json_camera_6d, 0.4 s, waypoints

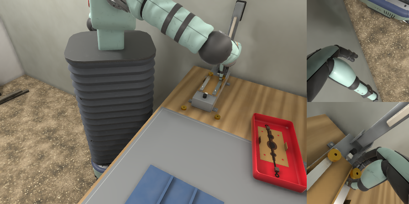R 337 -126 995, -4 78 63, 50 -53 68, 28, tips 13 19 104, 21 60 105, 5 59 105. L -349 -144 1510, -75 38 55, -66 -49 -57, 81, tips 13 10 103, 18 -89 104, 3 -89 105. Base. Camera 1366, 3 -77 -64
{"right": {"position": [0.337, -0.126, 0.995], "rotation": [-0.863, -0.343, 0.371, 0.504, -0.526, 0.685], "gripper": 0.028, "thumb": [0.013, 0.019, 0.104], "index": [0.021, 0.060, 0.105], "middle": [0.005, 0.059, 0.105]}, "left": {"position": [-0.349, -0.144, 1.510], "rotation": [-0.051, 0.787, -0.614, -0.665, -0.486, -0.568], "gripper": 0.081, "thumb": [0.013, 0.010, 0.103], "index": [0.018, -0.089, 0.104], "middle": [0.003, -0.089, 0.105]}, "base": [0.000, 0.000, 0.000]}

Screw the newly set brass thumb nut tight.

{"right": {"position": [0.342, -0.127, 0.994], "rotation": [-0.967, 0.136, -0.217, -0.254, -0.622, 0.741], "gripper": 0.028, "thumb": [0.014, 0.019, 0.104], "index": [0.020, 0.059, 0.105], "middle": [0.006, 0.059, 0.105]}, "left": {"position": [-0.349, -0.144, 1.510], "rotation": [-0.051, 0.787, -0.614, -0.665, -0.486, -0.567], "gripper": 0.081, "thumb": [0.013, 0.010, 0.103], "index": [0.018, -0.089, 0.104], "middle": [0.003, -0.089, 0.105]}, "base": [0.000, 0.000, 0.000]}
